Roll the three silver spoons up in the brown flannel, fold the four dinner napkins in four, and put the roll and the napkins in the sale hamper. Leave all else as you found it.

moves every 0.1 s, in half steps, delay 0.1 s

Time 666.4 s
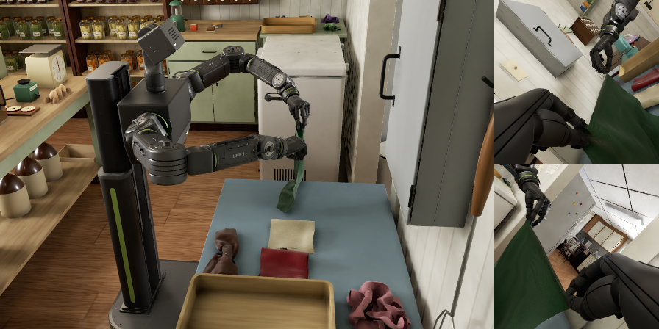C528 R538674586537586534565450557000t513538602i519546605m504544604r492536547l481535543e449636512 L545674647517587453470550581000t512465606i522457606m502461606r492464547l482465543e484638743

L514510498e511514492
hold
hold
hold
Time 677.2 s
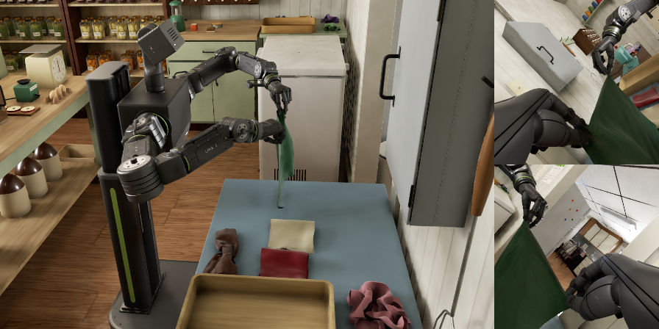C528 R520658583540585535565447555000t514538602i519547605m504544604r492536547l481535543e432643506 L527658644518585451470553579000t512464606i522457606m502461606r492464547l482465543e477640749

hold
hold
hold
hold
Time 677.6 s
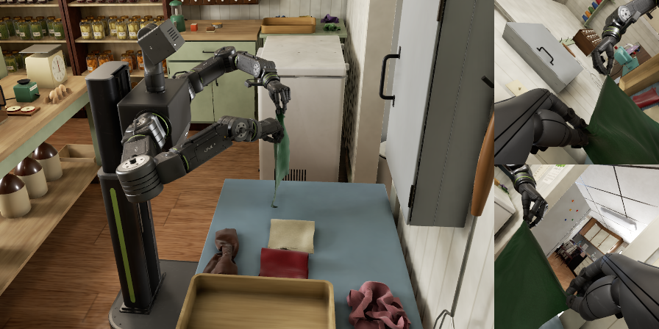C528 R519657583540585535565447555000t514538602i519547605m504544604r492536547l481535543e432643506 L526657644518585450470553580000t512464606i522457606m502461606r492464547l482465543e476639749

hold
hold
hold
hold
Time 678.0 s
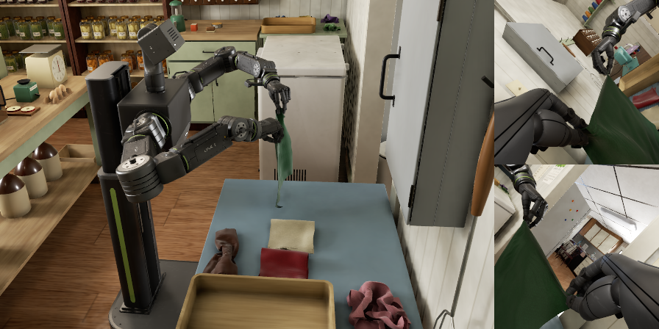C528 R519657583540585535565447555000t514538602i519547605m504544604r492536547l481535543e432643506 L526657644518585450470553579000t512464606i522457606m502461606r492464547l482465543e476639749

hold
R500508500500500498500 L500506502500500498500
R502518502 L502516502
R506528501 L506528503
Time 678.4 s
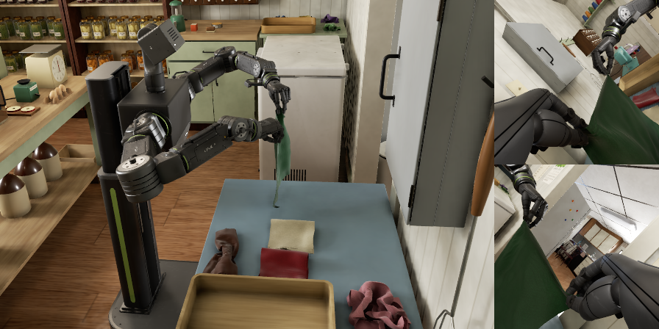C528 R519657583540585535565447555000t514538602i519547605m504544604r492536547l481535543e432643506 L526657644518585450470553579000t512464606i522457606m502461606r492464547l482465543e476640749

R512536500 L512534502
R522538501 L523536503
R532538500e527498505 L532536500
R542538499498500500500e535492507 L542536499502500500500
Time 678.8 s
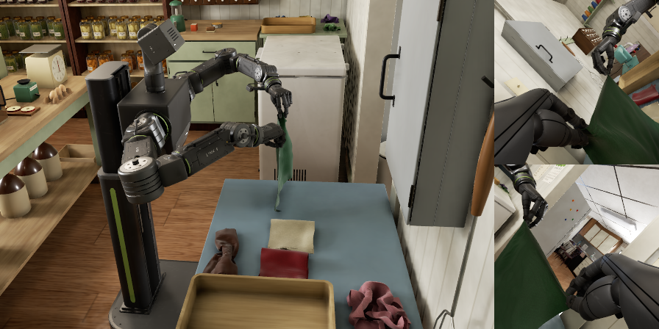C528 R521662583540585535564447555000t514538602i519547605m504544604r492536547l481535543e433644506 L528662644519585450470553579000t512464606i522457606m502461606r492464547l482465543e477641749

R550536495 L550536495
R554536495496500503500 L554538495504500501500
R554534493 L554536495
R552536493 L552536495
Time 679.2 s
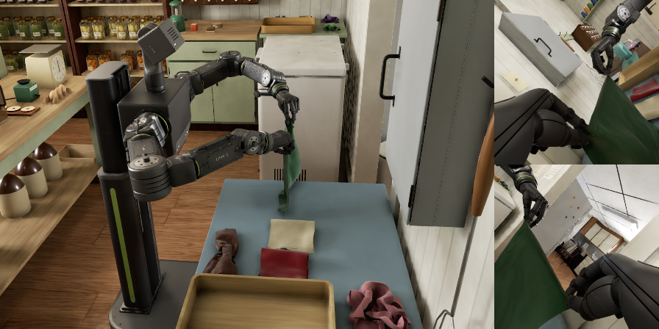C528 R528668583540585534564448556000t514538602i519547605m504544604r492536547l481535543e439643507 L535668644518585451470552580000t512464606i522457606m502461606r492464547l482465543e481644746

R550536494498498502500 L550536495
R550536494 L550536497502498500500
R550538495 L550538495e529520474
R550538495498498500500 L550538495e529520474
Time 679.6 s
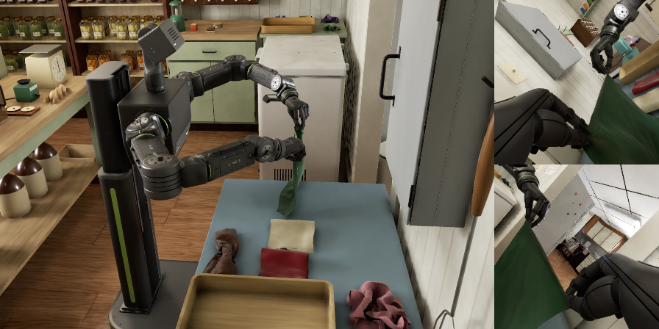C528 R536673582538586534565449557000t514538602i519547605m504544604r492536547l481535543e446644509 L544673643518586452470551581000t512464606i522457606m502461606r492464547l482465543e486647742

R550540495498498500500 L550540495502500500500e530520470
R550542494 L550540495e530524468
R550542494498498502500 L550542495504502499500e530528466
R550542494496498503500 L548542494504502501500
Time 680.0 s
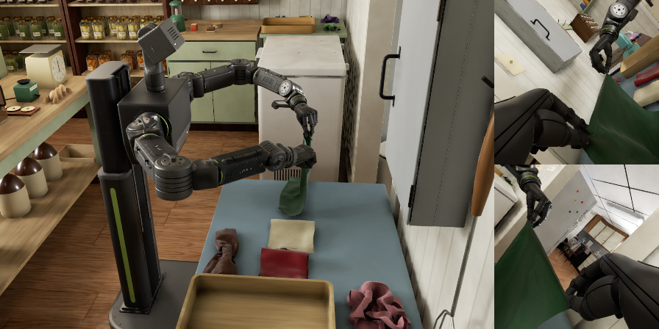C528 R544680581537587534564450558000t514538602i519547605m504544604r492536547l481535543e452646511 L552680642518587453470550581000t512464606i522457606m502461606r492464547l482465543e490650738

R550542494 L548542496
R548542494 L548544496
R548542494498500502500e544528527 L546542496502502500500
R548544494498500502500 L548544496504502499500
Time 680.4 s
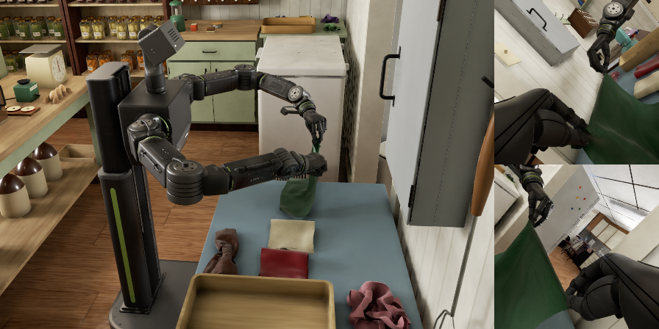C528 R552687580535588533564452559000t514538602i519547605m504544604r492536547l481535543e458652515 L559686641516588454470548582000t512464606i522457606m502461606r492464547l482465543e495655733

R548546494496500503500 L548544496
R548548494 L550548494504500501500
R550548494 L550550494
R550550494498498500500 L550550494504500499500
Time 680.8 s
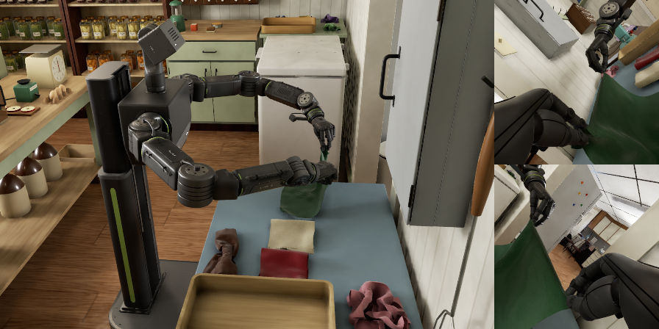C528 R560694579534589532565453560000t514538602i519547605m504544604r492536547l481535543e464656519 L567693640515588456471547583000t512464606i522457606m502461606r492464547l482465543e498660727

R550548494498498502500 L550548495
R546546494 L546544496504502499500
R542540495498500502500 L540540497
R534534496 L532534496
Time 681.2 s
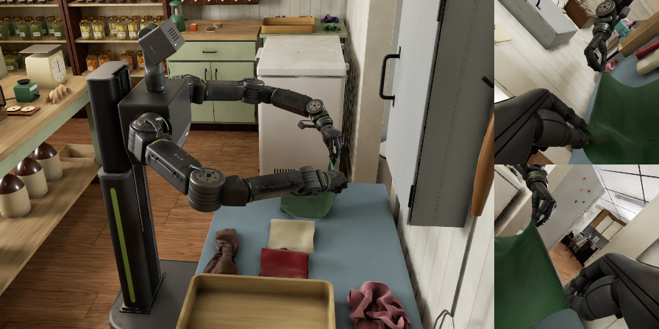C528 R568701578533589532565455561000t514538602i519547605m504544604r492536547l481535543e470663524 L575701639515589457471545584000t512464606i522457606m502461606r492464547l482465543e502665718

R524526499498500500500 L524526497
R514516498 L514516500
hold
hold
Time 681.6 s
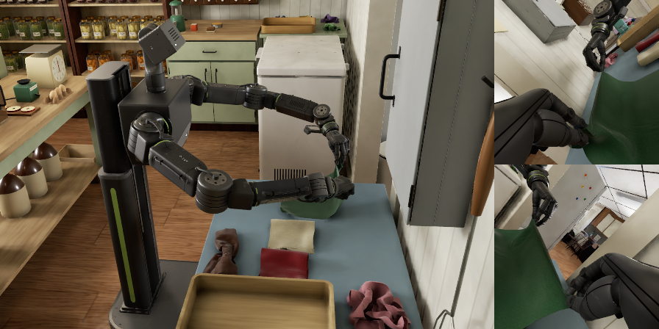C528 R572706578532590531565455562000t514538602i519547605m504544604r492536547l481535543e474667529 L580706638514590458472545585000t512464606i522457606m502461606r492464547l482465543e504668712

hold
hold
R484496504500498500500 L490496501500502500500
R469494506500494500500 L480494505500504500500
R449494509500490498500e476488473 L469494508500506500500
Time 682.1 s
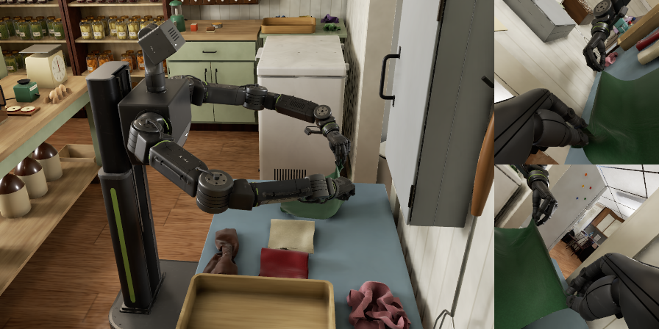C528 R572707578532590531565456562000t514538602i519547605m504544604r492536547l481535543e474667529 L580706639515590458472545585000t512464606i522457606m502461606r492464547l482465543e504668712

R435492513500488498500e465490466 L459494509500506500500
R427492514500486498500 L451494512498508500500
R425496514500486500500 L447494511498508500500
R429498513502484500500 L445496513498508500500e481498541
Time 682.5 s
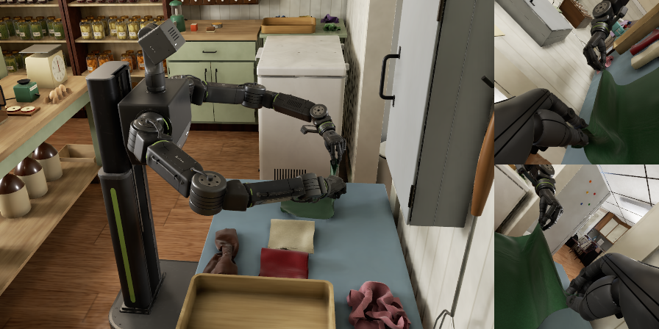C528 R565706580531589532561455565000t514538602i519547605m504544604r492536547l481535543e469666524 L575706640514590458474544586000t512464606i522457606m502461606r492464547l482465543e502668717

R433502513502484500500 L445500513498508500500e477500541
R437504514502484498500 L444506515498508500500e479500539
R439508514502484498500 L444508515496508501500
R443510513502484500500 L442512516
